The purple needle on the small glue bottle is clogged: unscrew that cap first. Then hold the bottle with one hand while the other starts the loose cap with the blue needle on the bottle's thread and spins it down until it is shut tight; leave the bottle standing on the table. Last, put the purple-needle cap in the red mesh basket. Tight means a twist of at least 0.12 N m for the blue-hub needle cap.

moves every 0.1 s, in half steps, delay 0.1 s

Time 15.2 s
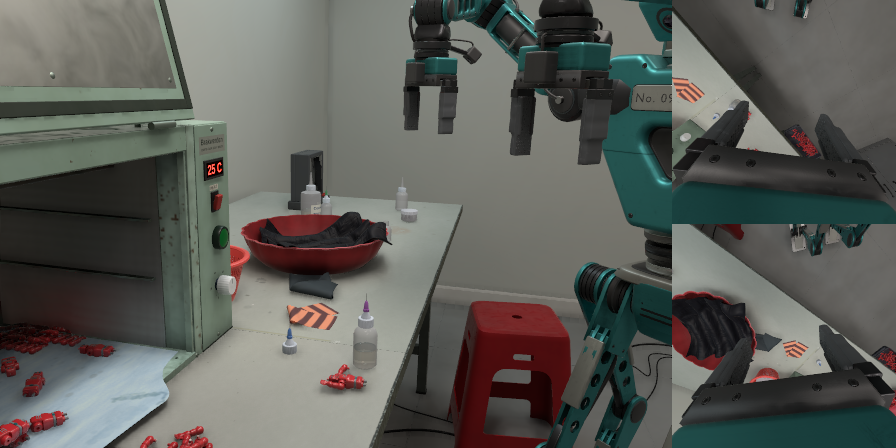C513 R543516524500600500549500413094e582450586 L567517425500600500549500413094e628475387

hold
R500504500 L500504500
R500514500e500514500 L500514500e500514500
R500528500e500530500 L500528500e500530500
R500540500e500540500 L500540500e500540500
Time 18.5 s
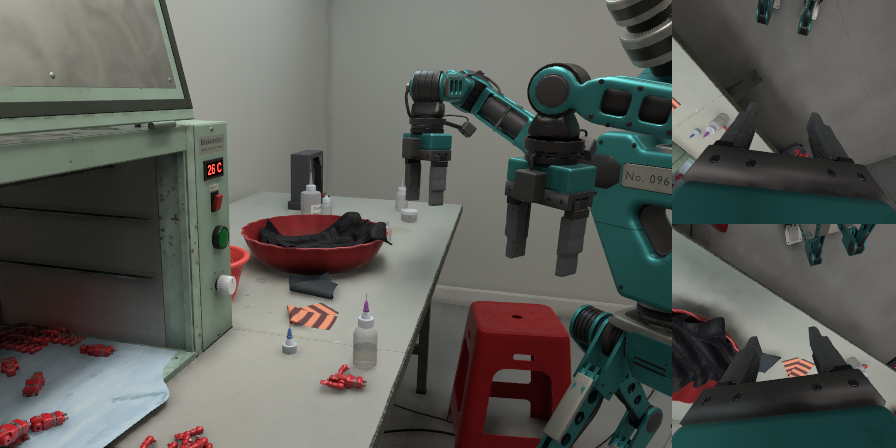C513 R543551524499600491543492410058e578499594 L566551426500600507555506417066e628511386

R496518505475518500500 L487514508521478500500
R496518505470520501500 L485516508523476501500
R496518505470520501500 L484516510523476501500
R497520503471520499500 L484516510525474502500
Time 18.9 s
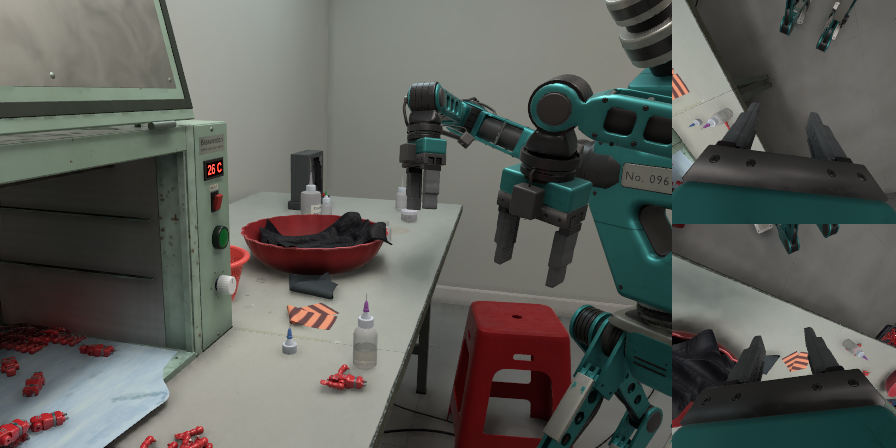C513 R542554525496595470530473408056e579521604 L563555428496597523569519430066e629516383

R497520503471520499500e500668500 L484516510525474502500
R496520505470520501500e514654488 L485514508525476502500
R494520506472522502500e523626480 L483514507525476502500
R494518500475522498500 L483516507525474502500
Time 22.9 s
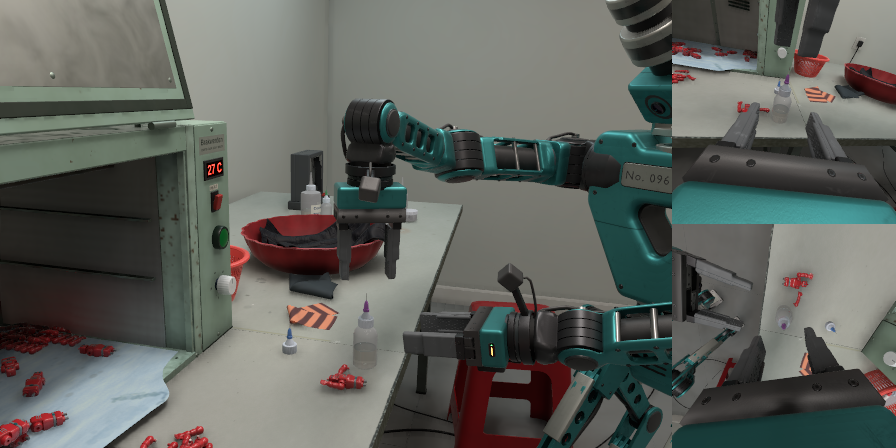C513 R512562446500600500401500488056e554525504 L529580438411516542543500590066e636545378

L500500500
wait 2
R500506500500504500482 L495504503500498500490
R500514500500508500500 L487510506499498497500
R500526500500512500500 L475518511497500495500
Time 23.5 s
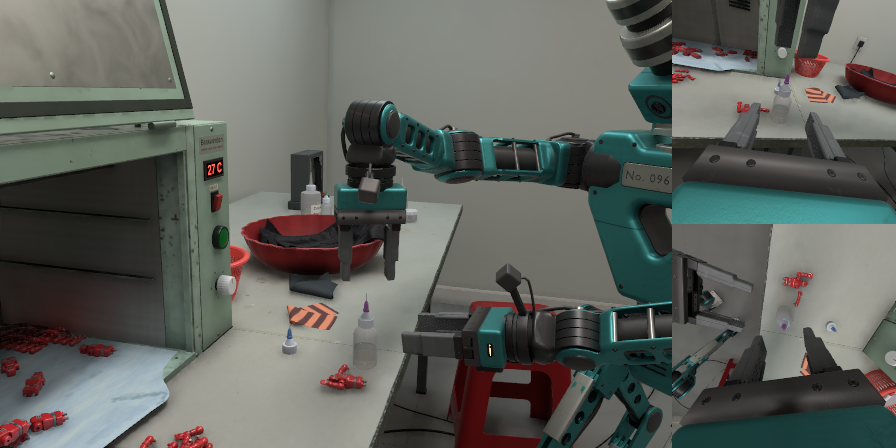C513 R512564445500600500400500490044e554526504 L527581439411516542542500591056e634544379

R500534500500518500500 L466524514497500495500
R499542502500522500500 L458526520499500496500
R500546500500524500500 L451524522499500496500
R501544498500524500500 L451518522499500497500
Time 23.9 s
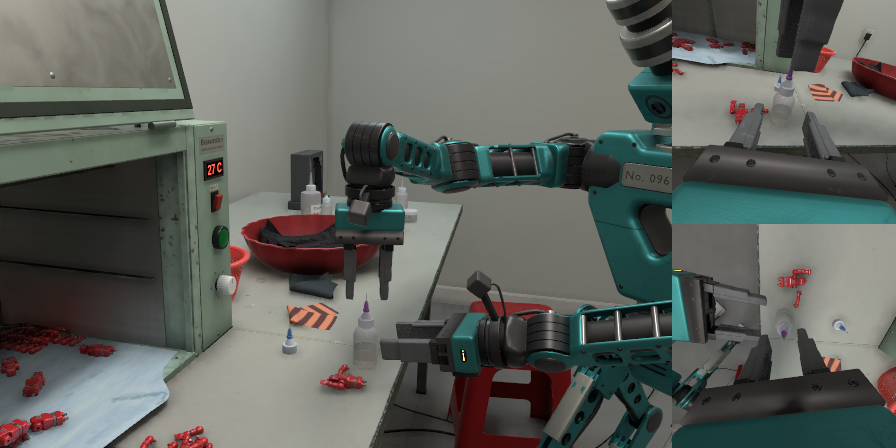C513 R512573446500600500400500506038e553531506 L518586443411520542543500591056e627548386

R501538498500520500500 L455514521
R500528500500516500500 L463508517
R500520500500512500500 L471504512
R500512500500506500500 L483502507
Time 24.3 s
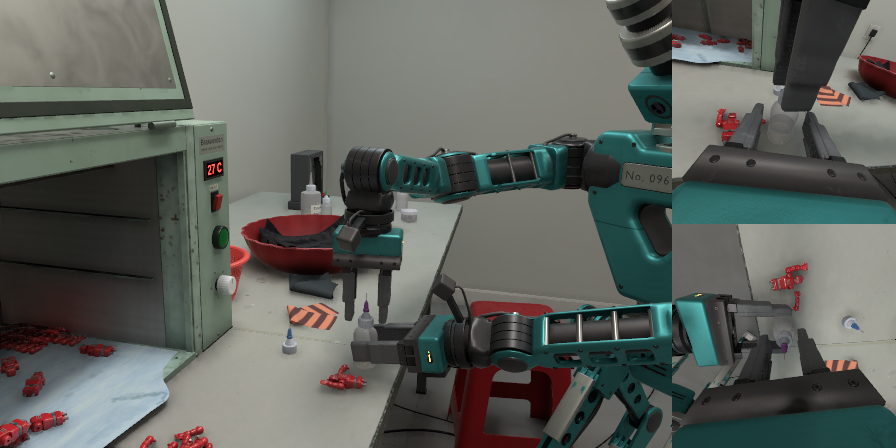C513 R512579445500600500402500519038e553535506 L510588447411520542543500590056e622554393

R500508500500502500500 L492502504
R500504500500502500500 L496500501
hold
hold
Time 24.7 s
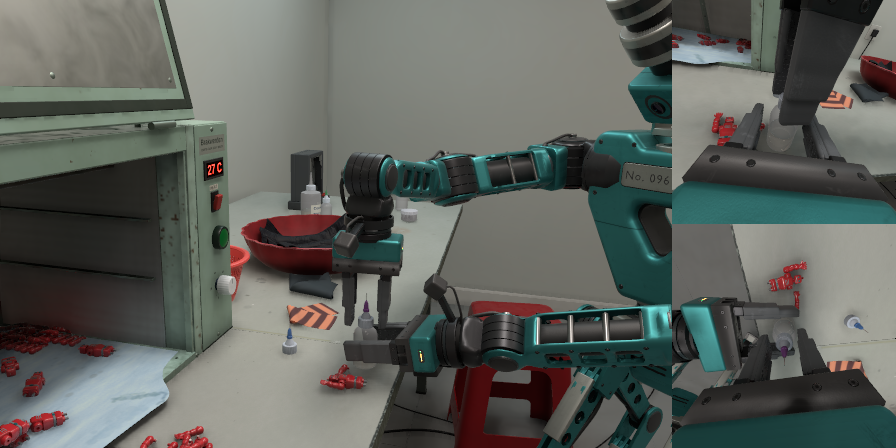C513 R512581445500600500402500521038e553536506 L508588447411520542543500590056e621555395

R500500500500500500475 L500500500500500500472
hold
hold
hold
hold
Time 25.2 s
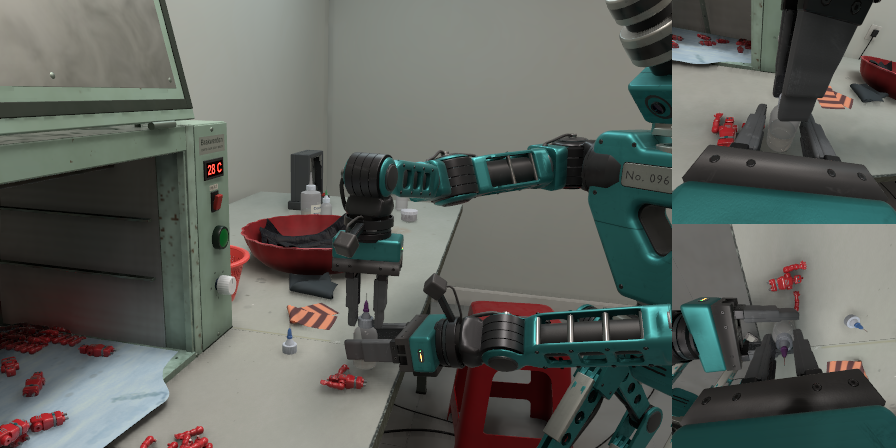C513 R512581445500600500402500521022e553536506 L508588447411520542543500590039e621555395

hold
hold
hold
R500500500500474500500
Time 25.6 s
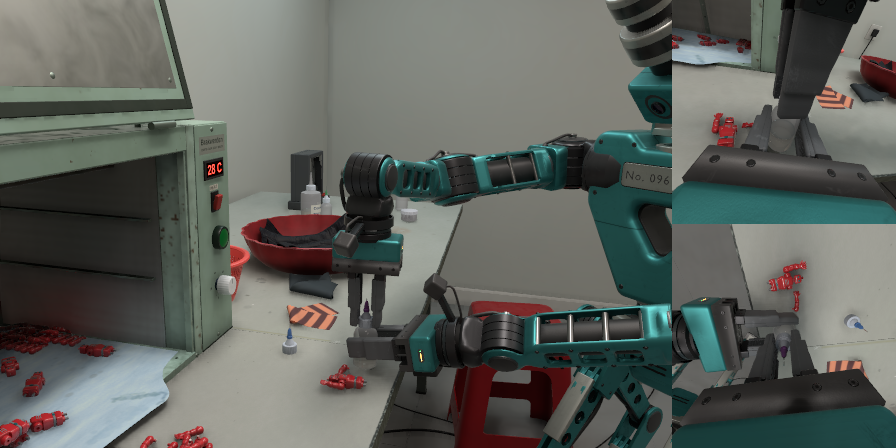C513 R512581445500600501402500521021e553536506 L508588447411520542543500590034e621555395

R500500500500448500500
R502500501500420500500
R502500501500400500500e496494507
R502500501501392498500 L504500501501502498500
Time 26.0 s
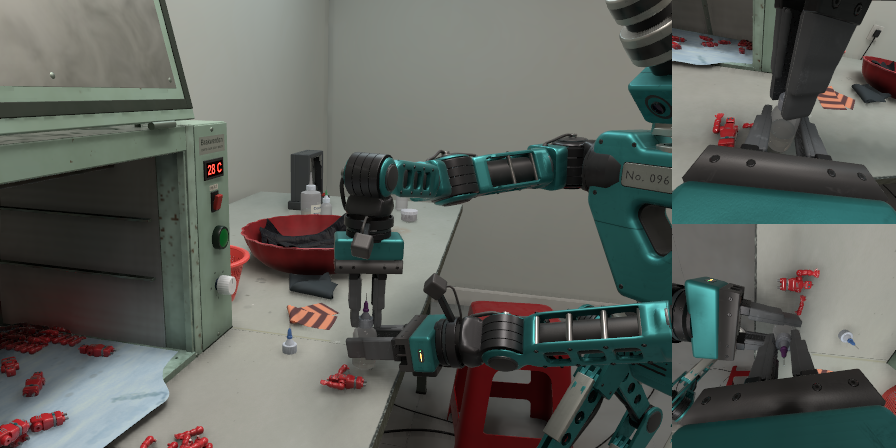C513 R512580445499600500403500477021e552535506 L508588447411520541542501591034e621555395

R502500501501394498500 L502500501
R499500502500396500500
R499500502498394499500
R498500499500396500500
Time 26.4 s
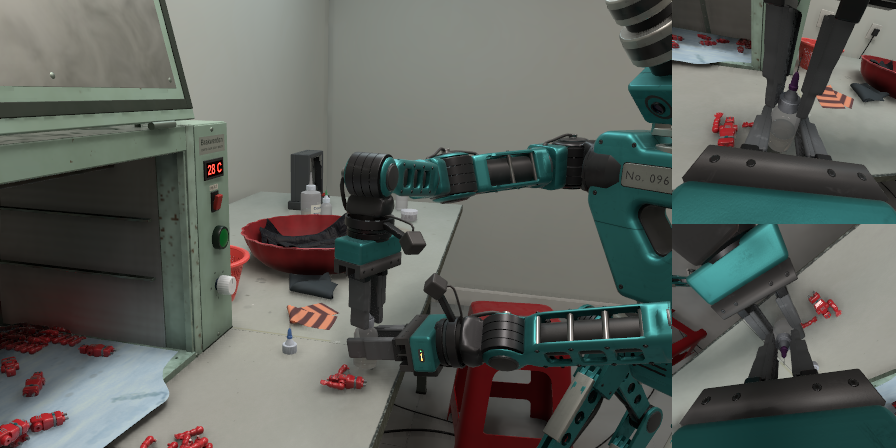C513 R513580445500600500449500414021e552535507 L508588447411521542542500591034e620554395

R498500499500396500500e499490502
R500500500500394500500
R499500502500394500500
R500500500500396500500
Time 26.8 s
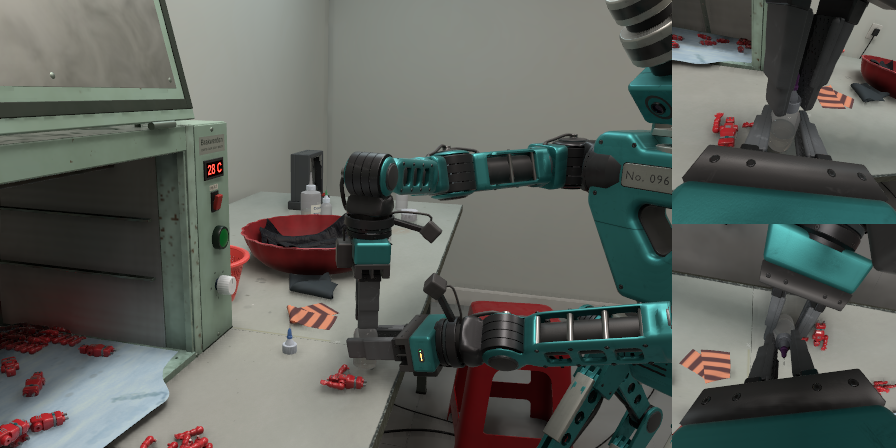C513 R513580446500600500527500404021e552534507 L508588447411521541542500591034e620554395

R500500500500396500500
R500500500500396500500
R500500500500394500500
R500500500500394500500e497492501
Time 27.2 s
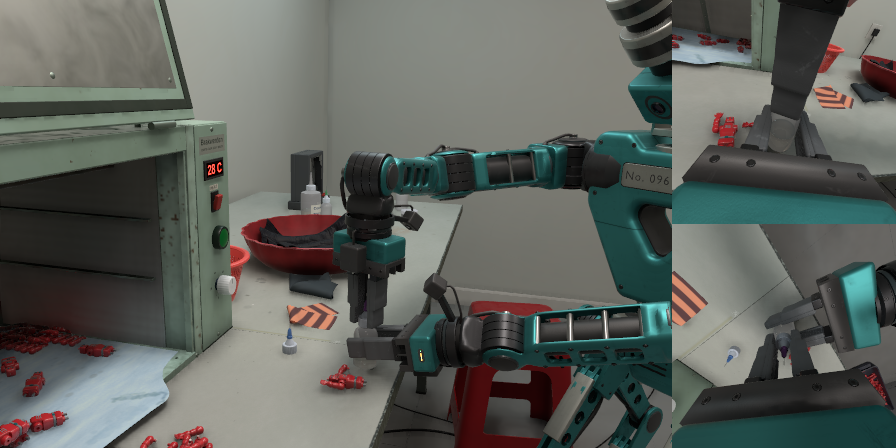C513 R512580446500600500588500452021e552534507 L508588447411521541542500591034e621554395

R501500498500396500500
R501500498500396500500
R500500500500394500500
R500500500500394500500
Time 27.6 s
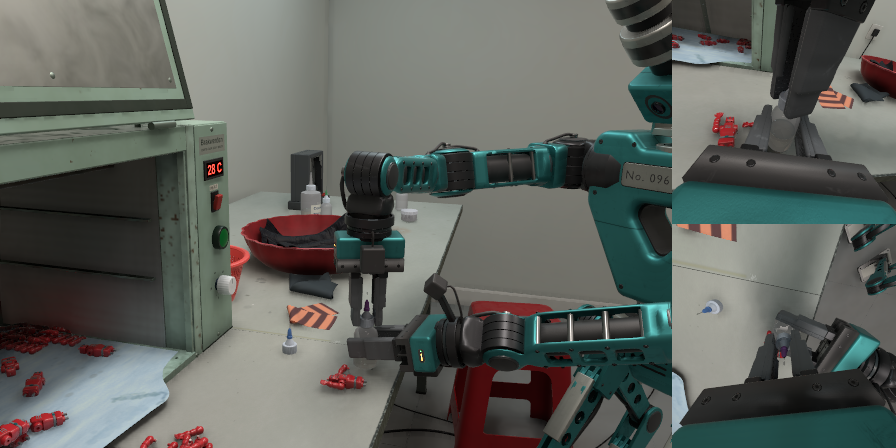C513 R512580446500600500596500529021e552533507 L508588447411521541542500591034e621555395

R500500500500396500500
R500500500500396500500
R500500500500396500500e498492499
R500500500500396500500
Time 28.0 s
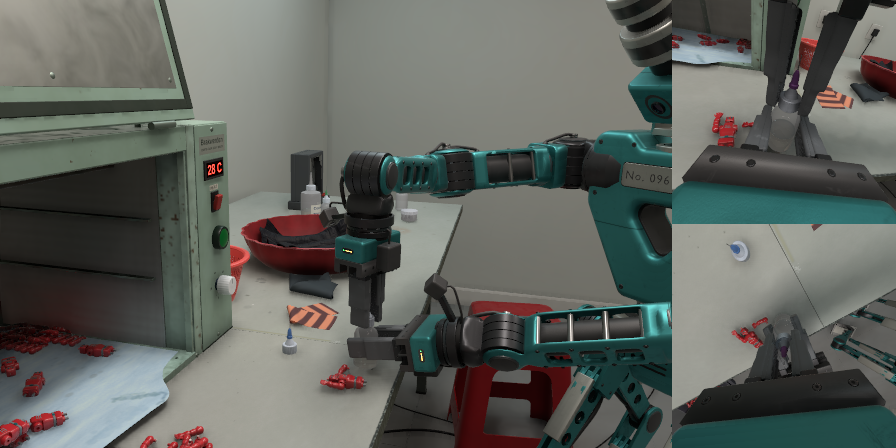C513 R512580446500600500546500589021e552532507 L509588447411521542542500591034e621555395

R500500500500394500500
R500500500500394500500
R501500498500398500500
R500500500500410500500
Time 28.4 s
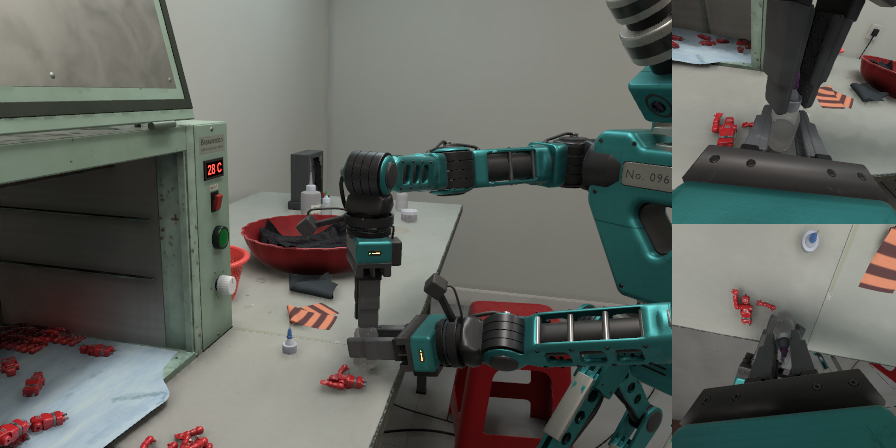C513 R512580445500600500468500595021e552532507 L509588447411521542542500591034e621555395

R500500500500426500512
R500500500500456500500
R500500500500484500500
hold
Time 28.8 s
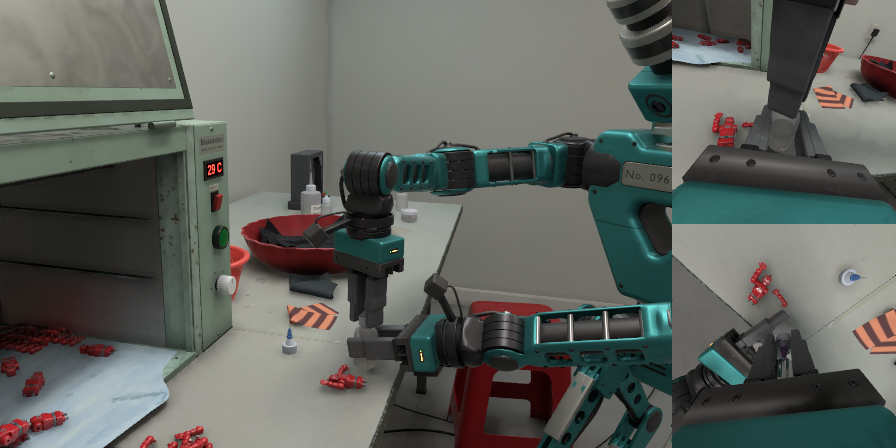C513 R512580445500600500430500572031e552532507 L508588447411521542542500591034e621555395

hold
hold
R500500500500522500500e497494503
R500500500500546500500
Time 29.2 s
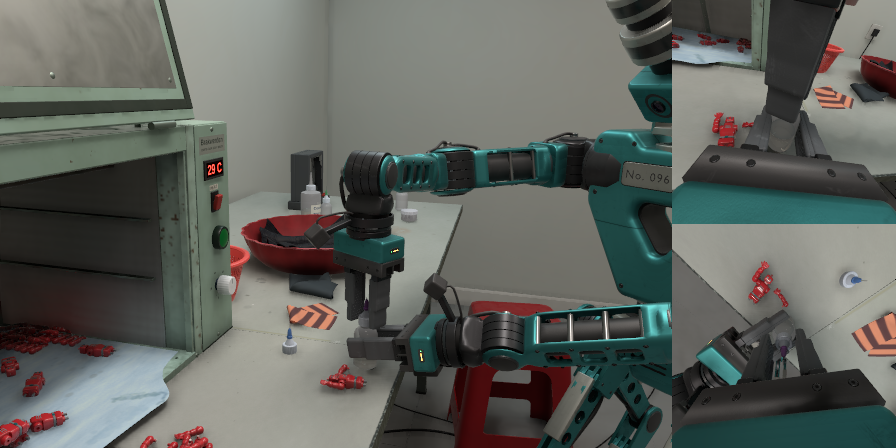C513 R513580445500600500431500573033e552532507 L508588447411521542542500591034e621555395

R500498500500566500500
R501498498500582500500
R500500500500588500500
R500502500500586500500
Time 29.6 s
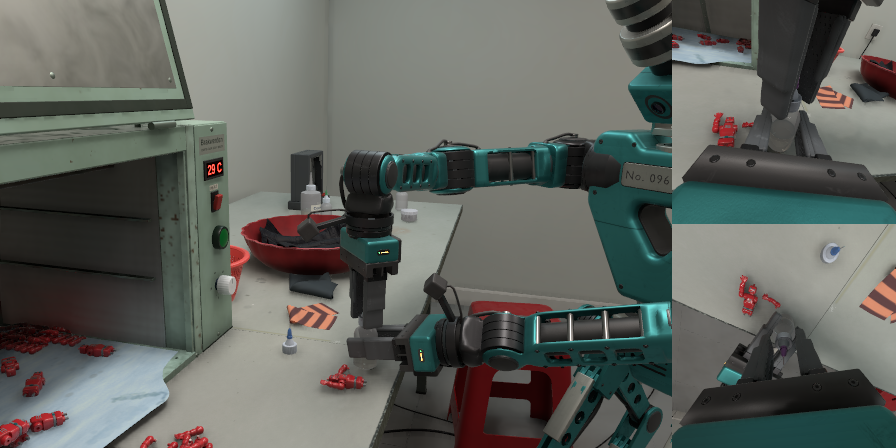C513 R512580445500600500479500598033e552532507 L508588447411521542542500591034e621554395

R499502502500578500500
R500500500500564500500e497496501
R500498500500536500500
R500498500500512500500
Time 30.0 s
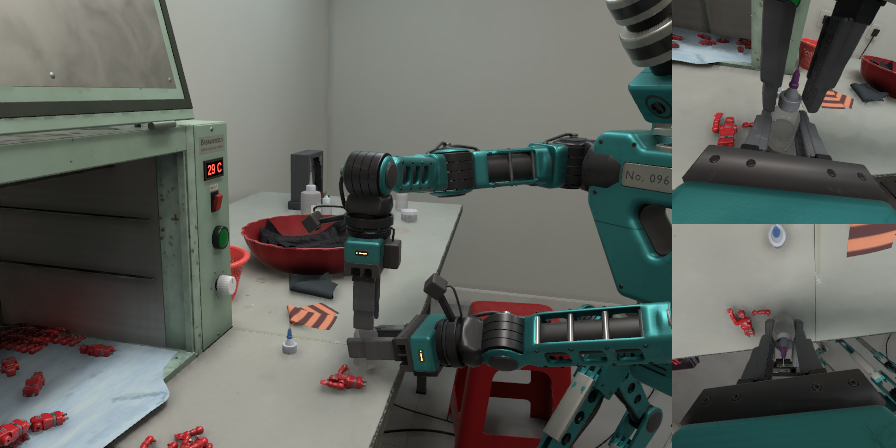C513 R512580445500600500531500595033e552532507 L508588447411521542542500591034e621554394

R500500500
R500500500500500500482
hold
hold
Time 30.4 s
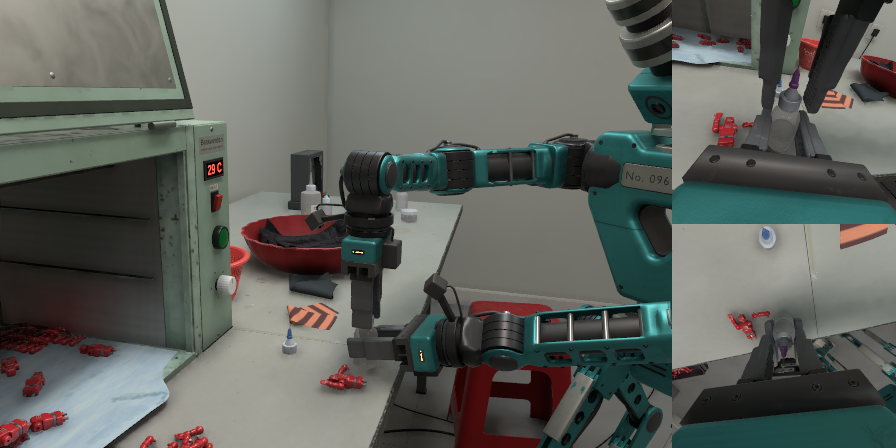C513 R512580445500600500534500594033e552532507 L508588447411521542542500591034e621554394

hold
hold
hold
R500500500500496500500
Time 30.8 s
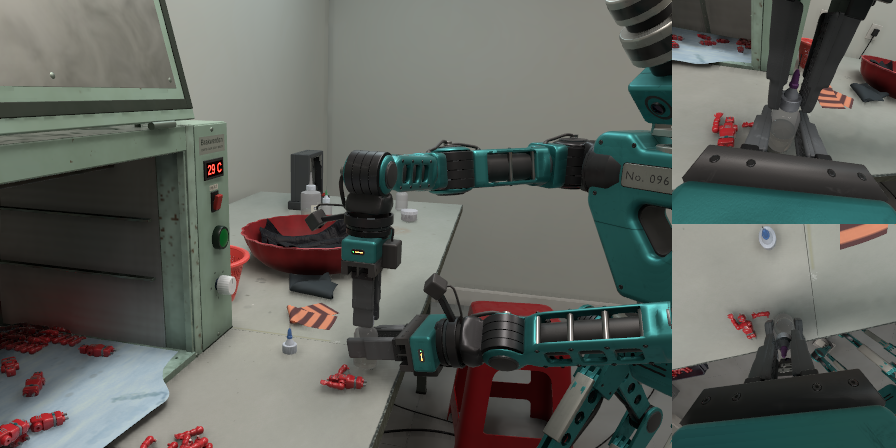C513 R512580445500600500534500594021e552532507 L508588447411521542542500591034e621554394

R500500500500478500493
R500500500500458500504
R500500500500436500500
R500500500500418500500
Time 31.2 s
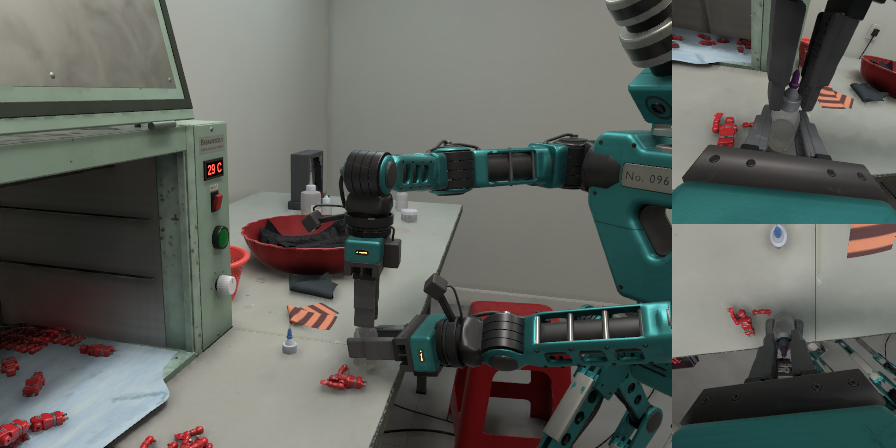C513 R512580445500600500511500599021e552532507 L508588447411521541542500591034e621554394

R500500500500412500500
R500500500500414500500
R500500500500422500500
R500500500500436500500
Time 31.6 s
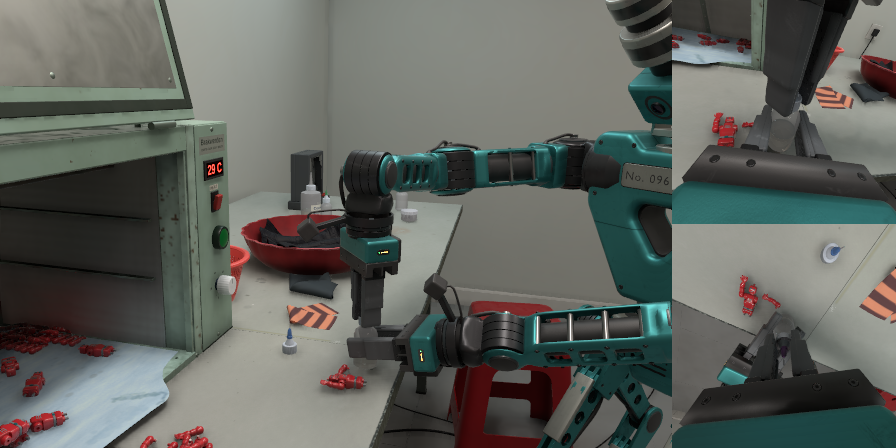C513 R512580445500600500449500586021e552532507 L508588447411521542542500591034e621554395

R500496500500462500500e499494504
R500494500
R500494500
hold
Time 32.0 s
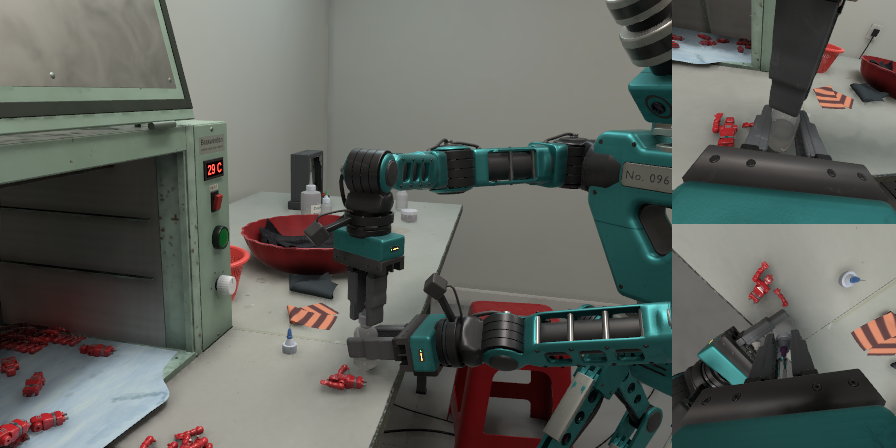C513 R512579445500600500430500571021e552531507 L508588447411521542542500591034e621555395

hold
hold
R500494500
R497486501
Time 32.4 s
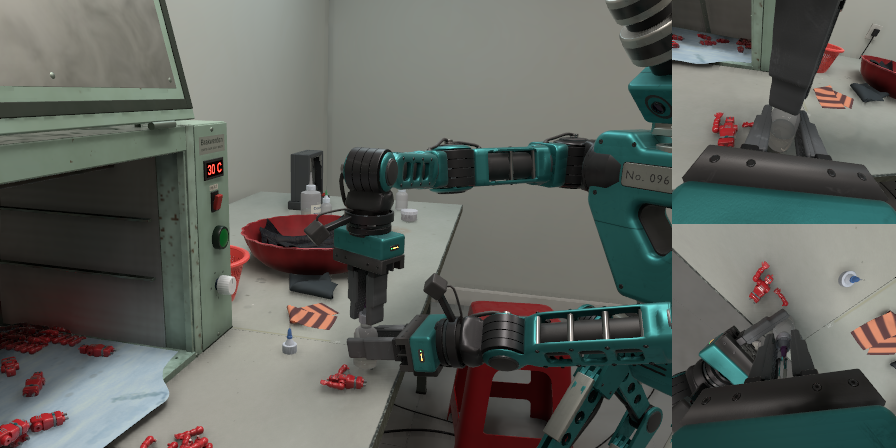C513 R512579445500600500430500572021e552531507 L508588447411521542542500591034e621555395

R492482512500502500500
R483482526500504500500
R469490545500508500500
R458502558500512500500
